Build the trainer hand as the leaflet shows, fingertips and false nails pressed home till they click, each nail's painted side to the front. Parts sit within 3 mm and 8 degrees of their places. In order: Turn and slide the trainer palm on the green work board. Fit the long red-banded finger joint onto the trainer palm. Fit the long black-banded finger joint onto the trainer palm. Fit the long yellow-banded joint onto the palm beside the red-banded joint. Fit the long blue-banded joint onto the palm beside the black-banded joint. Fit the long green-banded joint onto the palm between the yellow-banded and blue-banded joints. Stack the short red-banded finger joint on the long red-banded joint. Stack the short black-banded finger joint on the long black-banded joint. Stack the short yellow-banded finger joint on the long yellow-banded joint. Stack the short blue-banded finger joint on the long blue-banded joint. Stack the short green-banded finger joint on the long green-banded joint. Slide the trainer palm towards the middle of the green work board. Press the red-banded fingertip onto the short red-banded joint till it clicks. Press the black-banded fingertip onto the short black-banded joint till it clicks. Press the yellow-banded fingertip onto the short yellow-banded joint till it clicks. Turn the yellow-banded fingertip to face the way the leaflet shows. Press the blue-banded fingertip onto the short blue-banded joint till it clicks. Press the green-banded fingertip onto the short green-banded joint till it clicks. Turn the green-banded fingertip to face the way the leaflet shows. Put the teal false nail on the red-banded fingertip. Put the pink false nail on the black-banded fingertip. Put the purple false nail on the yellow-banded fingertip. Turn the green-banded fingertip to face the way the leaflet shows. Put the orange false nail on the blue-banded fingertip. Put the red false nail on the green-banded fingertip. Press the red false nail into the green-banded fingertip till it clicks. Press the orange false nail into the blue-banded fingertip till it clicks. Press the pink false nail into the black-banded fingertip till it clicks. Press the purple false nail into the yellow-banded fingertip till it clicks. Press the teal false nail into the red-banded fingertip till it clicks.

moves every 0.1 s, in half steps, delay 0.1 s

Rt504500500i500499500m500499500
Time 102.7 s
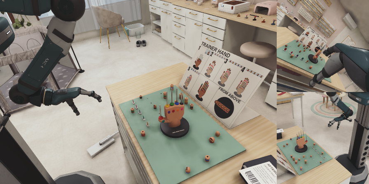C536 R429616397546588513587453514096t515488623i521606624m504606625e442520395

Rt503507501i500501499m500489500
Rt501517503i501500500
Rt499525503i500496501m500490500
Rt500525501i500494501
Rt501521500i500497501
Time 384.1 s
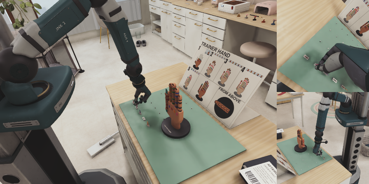C536 R477658446455588486582546534000t520532626i519542616m505540564e455515423

R517430460
R523422444500504496500
R528418435501506494500
R528418431499506494500
R530418431499506494500
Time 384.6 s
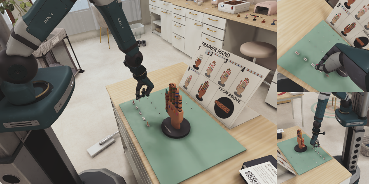C536 R483638433459591489585542531000t520532626i519542616m505540564e450498409

R530418431499506494500
R532418429499506494500
R534420429497504494500
R538422430497504494500
R542424432497506494500
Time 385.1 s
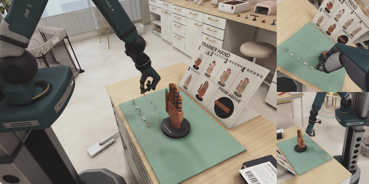C536 R492617416464593490589537527000t520532626i519542616m505540564e439485394

R550426433497506494500
R561434436497504494500
R573444441495502494500
R588464452495500494500
R595484463495498494500
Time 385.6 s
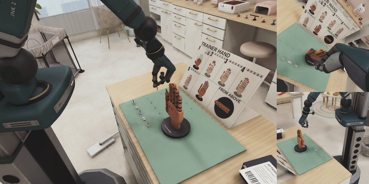C536 R509602401469594489592533523000t520532626i519542616m505540564e437482386

R588498474497498494500
R573504481498498496500
R545518488498498496500
R522530494
R508524497
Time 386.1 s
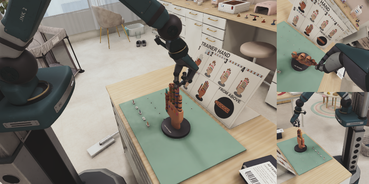C536 R525605397472595487592531524000t520532626i519542616m505540564e447489385

hold
hold
hold
R496508498498496500500
R496516498498494502500
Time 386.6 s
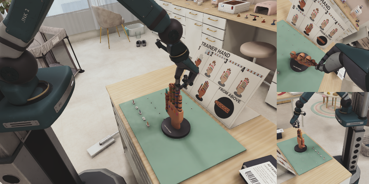C536 R525606397472595486592530525000t520532626i519542616m505540564e448490385

R498518500
R504518502
R504518502
R502518500
hold
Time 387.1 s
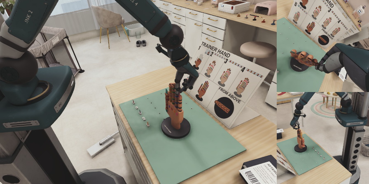C536 R525611397471595485591531526000t520532626i519542616m505540564e451492385

hold
R498500500
hold
Rt502498500i500500501
Rt504497500
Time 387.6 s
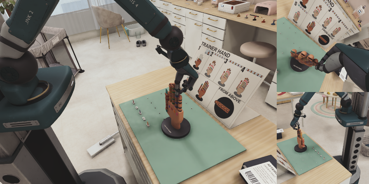C536 R525612397472595485591531526000t520531626i519542616m505540564e451492385

Rt505498499i500499500
Rt506498499
Rt505498499i500500501
Rt502496500i500501501
Rt499494500i500502501
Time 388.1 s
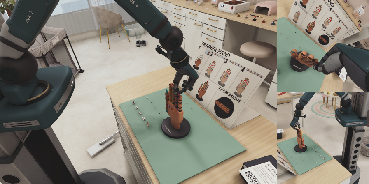C536 R525612397472595485591531526000t526527625i519542618m505540563e451492385

Rt495493501
Rt495493500
Rt496494500
Rt497495500
hold
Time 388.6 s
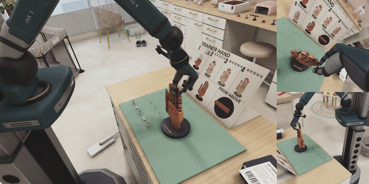C536 R525612397472595485591531526009t521518625i519544618m505540564e451492385

Rt499499500
R500496500
R502478500t500501500
R500456502
R491446509t500501500
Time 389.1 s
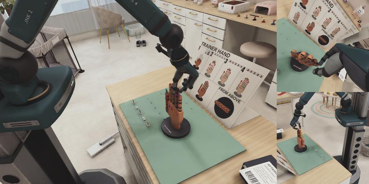C536 R525607397472595486591531526010t520517625i519544618m505540564e449490385

R478450520500500504500
R457470540503500506500
R437492558503500508500
R426512567503498510500
R426528569503498512500
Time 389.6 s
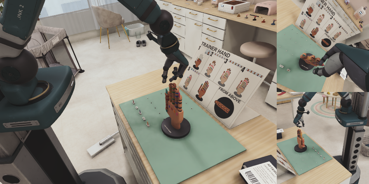C536 R513601408467594487590535527010t520517625i519544618m505540564e440484389

R431552564501498510500
R439570558501498508500
R446582553501496508500
R452588548501496506500
R456594542501498506500
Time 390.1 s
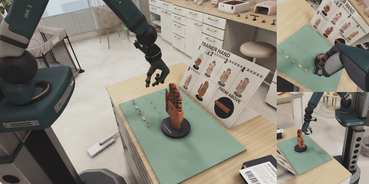C536 R497619422461591487586542530009t520517625i519544618m505540564e445489398

R457596538500498504500
R461596536500496504500
R461596536500496504500
R463596535500498504500
R465592533500498504500
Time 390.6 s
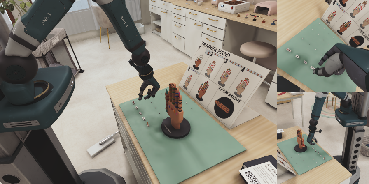C536 R487644431457589486583546532009t520517625i519544618m505540564e455504409

R470580529500496502500
R478560520
R487534511
R496512504500500500500
hold
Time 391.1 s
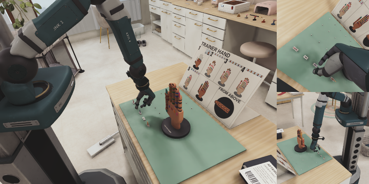C536 R482658435456588485582547534009t520517625i519544618m505540564e459514416

hold
hold
R500514500
R498528498
R496530498
R496522498
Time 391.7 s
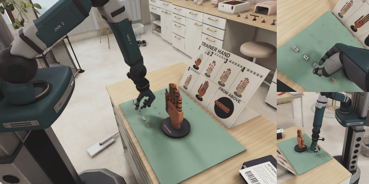C536 R482661435456588485582547534009t520517625i519544618m505540564e460518417

R498510498
hold
hold
R500500500
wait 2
Rt498505500i501498498
Rt497504501
hold
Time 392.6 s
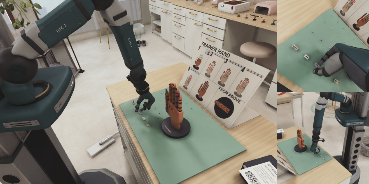C536 R482663435456588485582547534007t519519625i520543617m505540564e461519417

Rt499504501
Rt500506500
Rt501507500
Rt501508499
Rt501507499
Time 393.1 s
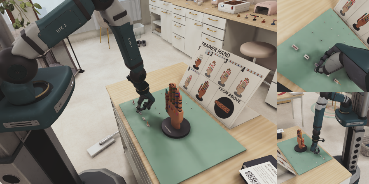C536 R482663435456588485582547534000t518527626i520542616m505540564e461519417

Rt501507499
Rt501507499i500499500
Ri500498500
Rt502507499
hold
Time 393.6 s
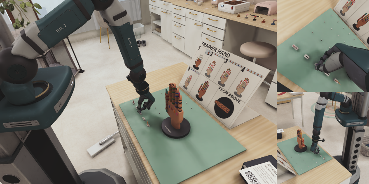C536 R482663435456588485582547534000t519531626i520542617m505540564e461519417

Ri500497498
R500500500i500498498
R500494500t502508498
R500486500
R506468495i499496497
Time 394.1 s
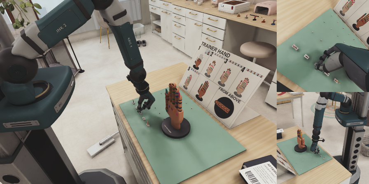C536 R482662435456588485582547534000t520532626i521543617m505540564e461518417

R513448491500502498500
R526426482502504496500
R538410473502506496500
R545402468502506496500
R545400468501504494500
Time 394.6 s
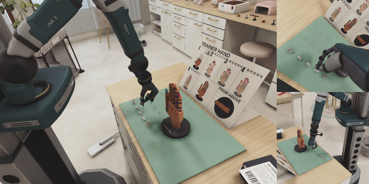C536 R489643430459590487585543531000t520532626i523543617m505540564e455503408

R545398468501504494500
R545398468499504494500
R547400466499504494500
R549402466499504494500
R553402463499504494500
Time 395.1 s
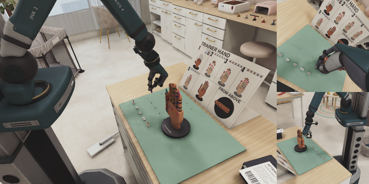C536 R501617422464593490588538528000t520532626i523543617m505540564e444489397

R555408463499502494500
R555426463499502492500
R555448463499502492500
R547476466499502494500
R536498473499502494500
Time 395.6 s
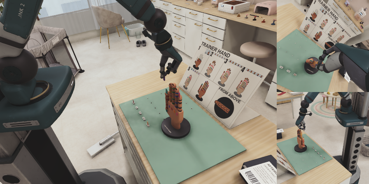C536 R515600413469595490591532526000t520532626i523543617m505540564e440485390

R521506484
hold
hold
hold
R504508496502506500500
R507514493502512502500
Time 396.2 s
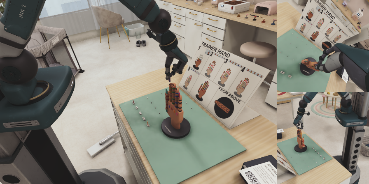C536 R518601411471595490592530525000t520532626i523543617m505540564e442486390

R508518495
R506518499
R502520500
R500520500
R500514500
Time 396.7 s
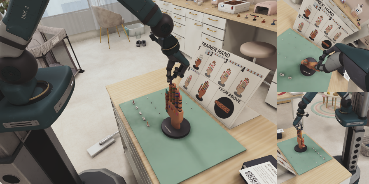C536 R519605411470595493593531521000t520532626i522542616m505540564e445488390

R500508500
hold
hold
Rt502498499i499499500
Rt505497500i499498500
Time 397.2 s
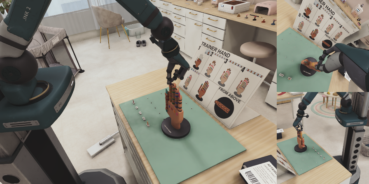C536 R519607411470595493593531521000t520531626i522542616m505540564e445488390

Rt506498499
Rt506497499
Rt505498499i500500501
Rt502496500
Rt498494500i501502501
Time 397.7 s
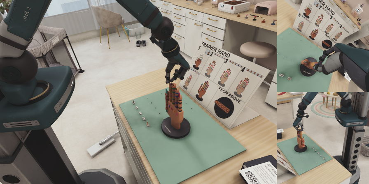C536 R519607411470595493593531521000t527526625i521541617m505540564e445488390

Rt495494501
Rt494494500
Rt495494500
hold
hold
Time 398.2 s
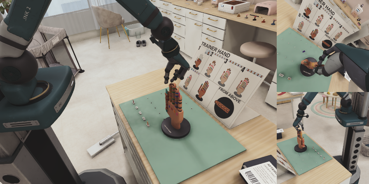C536 R519607411470595493593531521008t521518625i522543617m505540564e445488390

Rt499500500
R500498500
R500488500t500501500
R502474500
R502462500
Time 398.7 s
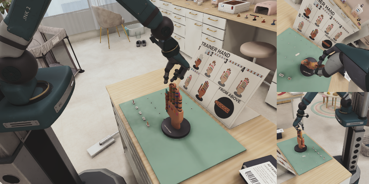C536 R519605411470595493593531521009t520517625i522543617m505540564e444487390

R500460500
R500474500
R500490500
R500498500500500500500
hold
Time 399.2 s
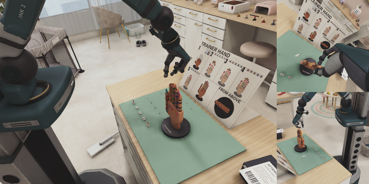C536 R519599411470595493593531521009t520517625i522543617m505540564e441485389

Rt495508499i501505503m501503511
R500502498499494494500t495510499i497518507m501502509
R500504496499488488500i494523507
R497504494496480480500i493519505m500502503
R495504492494476476500
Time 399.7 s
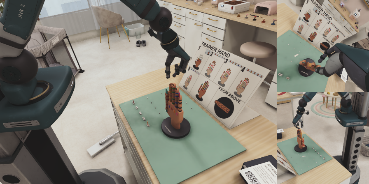C536 R520599410476597491593526526010t515526624i519561624m506542572e440484389

R495506492492474473500i497503501
R495506492492474473500
R495506492490474473500
R495506492490476473500
R497506494490480477500
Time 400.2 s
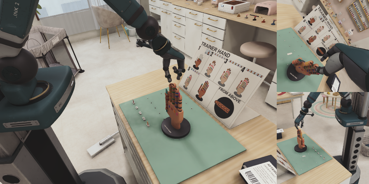C536 R520601408503598480588507547013t515527624i515567626m506544574e436482388

R498504496493486485500
R500502498497494492500
R500502498500498496500
hold
hold
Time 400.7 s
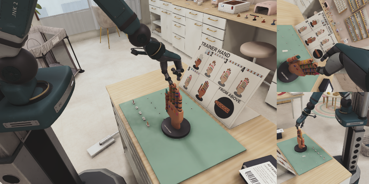C536 R520601407515596477584500554013t515527624i515567626m506544574e435481388

hold
R498512500
R498524500
R496530502
R496526502
R498516500
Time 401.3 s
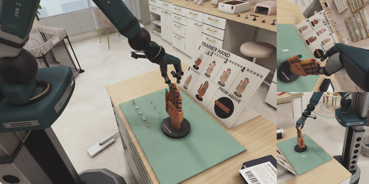C536 R519606407515596477584500554013t515527624i515567626m506544574e439484389

hold
hold
hold
Rt500505500i500493500
hold
Rt500505500i500493499
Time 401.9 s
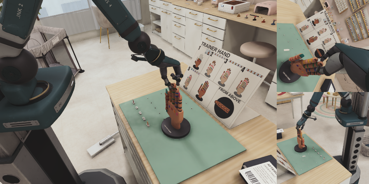C536 R519607407515596477584500554008t515530624i515563626m506544574e439484389

Rt500504500i501493499
Rt500502499
Rt501508498i502490497m500500498
Rt501514495i502485494m500500497
Rt502515495i503484494m500500497
Rt502516495i503484494m500500497
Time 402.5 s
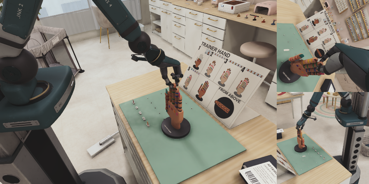C536 R519607407515596477584500554004t515533624i516559625m506544571e439484389

Rm500500497
R500500500502504502500t501515495m500500497
R500500498509512505500m500500497
R500500498515522509500
R502500496521530510500m500500497
R501500494525536510500
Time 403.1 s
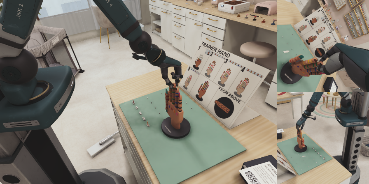C536 R519607407509598483590500544003t514533624i517559626m506544567e440484388

R501500494527540510500t504514496m500500497
R499500494527540508500
R499500494527540506500
R497500494528540503500m500501498
R497502494528540501500
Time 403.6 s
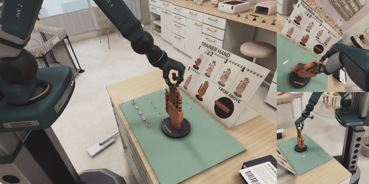C536 R519607407500600506599500510004t514533624i517559626m506544564e440484387

R498502496528540500500
R496502496528538498500t506514495
R496502496526532496500
R498502498520524496500
R498502500512514497500
